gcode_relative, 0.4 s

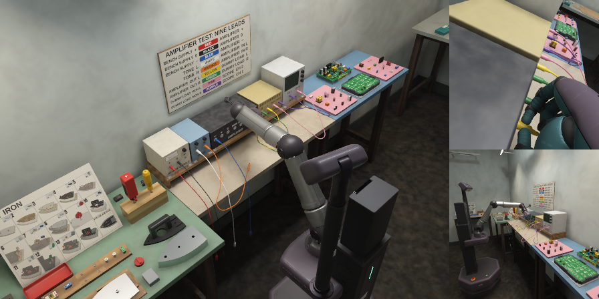R 689 -200 905, 29 -12 -95, 0 -99 12, 0, tips 16 36 106, 19 55 108, 7 45 64, -10 43 56, -22 42 51. Base. Camera -485 883 2113, 60 -46 -65, -65 -76 -6

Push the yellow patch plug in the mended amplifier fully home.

G91 G1 X2.4 Y0.1 Z-0.5
M100 (middle) 0.0 0.5 -1.2
